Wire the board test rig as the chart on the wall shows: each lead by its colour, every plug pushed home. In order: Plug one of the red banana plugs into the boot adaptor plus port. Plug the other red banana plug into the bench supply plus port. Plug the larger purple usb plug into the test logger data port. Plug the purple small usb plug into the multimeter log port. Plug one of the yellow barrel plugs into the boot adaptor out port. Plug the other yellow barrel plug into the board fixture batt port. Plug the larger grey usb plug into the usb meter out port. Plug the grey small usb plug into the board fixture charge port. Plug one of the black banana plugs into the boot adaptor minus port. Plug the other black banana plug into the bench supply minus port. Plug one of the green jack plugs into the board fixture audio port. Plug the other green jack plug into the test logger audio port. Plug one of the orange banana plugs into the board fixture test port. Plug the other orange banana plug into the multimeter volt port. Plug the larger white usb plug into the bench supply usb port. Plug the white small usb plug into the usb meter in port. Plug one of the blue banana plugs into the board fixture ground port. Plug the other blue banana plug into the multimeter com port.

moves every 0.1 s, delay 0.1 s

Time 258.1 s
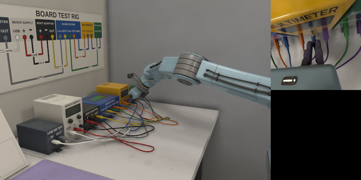C514 R494586541444578528545500589009e547530451

R491499504
R490499505
R491499505
R490499505
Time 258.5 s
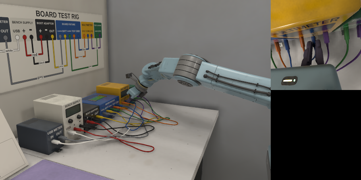C514 R492586542444578528545500590009e548531453

R493500503
R492500503
hold
hold
R499501501500500500500
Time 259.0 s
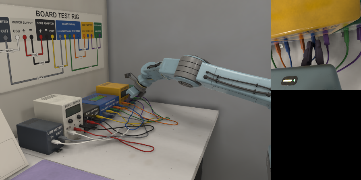C514 R491586543445579527544500590009e548532454

hold
hold
hold
R500500500
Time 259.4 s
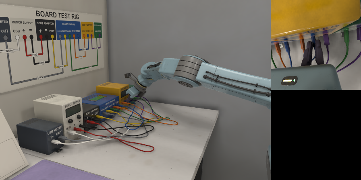C514 R491586543445579527544500590009e548532454

hold
hold
hold
R500500500500500500510
R500500500500500500507
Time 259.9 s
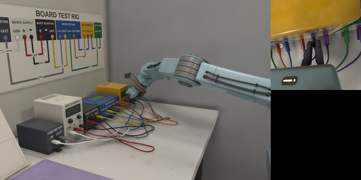C514 R491586543445579527544500590009e548532454

hold
hold
R500499500
R503494499501501502500
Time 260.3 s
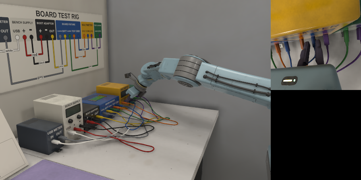C514 R491586543445579527544500590017e548532454

R507486497
R513479491
R518474484500500501524
R519469474
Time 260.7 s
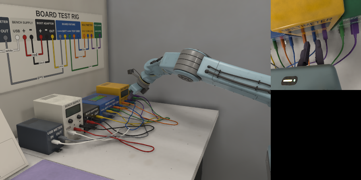C514 R495579541443577529545500589016e548526451

R517469466
R511475458502500503500
R503481452503500506500e496474449
R497487448503500506500
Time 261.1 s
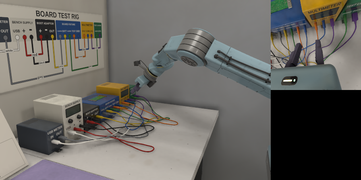C514 R501567524440574530545500589041e547510435

R494491448503500506500
R492492447504500507500
R492492447504500507500e503488449
R492493447504499507500e505492449
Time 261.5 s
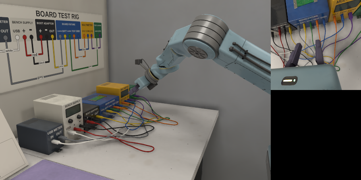C514 R498563499432565534545500589041e547501406

R492492447504499508500e507493450
R493492448503500507500e509495450
R493492448503500507500e511498450
R492492447504500507500
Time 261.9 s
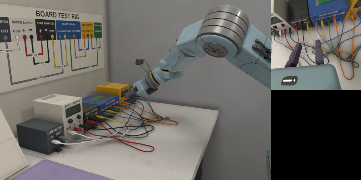C514 R495559479426556536544500590041e550499390

R493493451504499507500
R494494460503499506500
R496496471502500505500
R497498482502500503500
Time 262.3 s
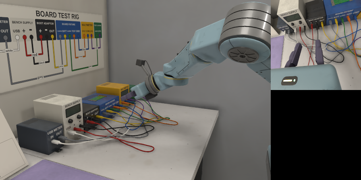C514 R492556458420546539543500590041e556500367

R498499489501500502500
hold
hold
R500500500
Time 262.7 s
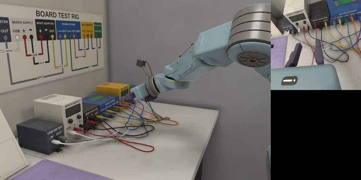C514 R492556455419544539544500590041e557501365

hold
hold
hold
hold
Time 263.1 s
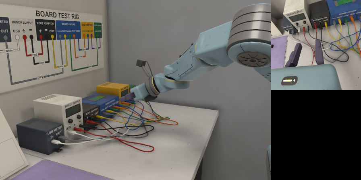C514 R492556455419544539544500590041e557500364

hold
hold
hold
hold
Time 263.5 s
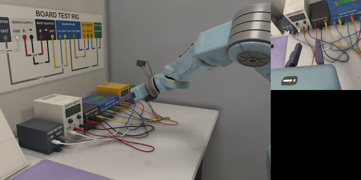C514 R492556455419544539544500590041e557500365

done
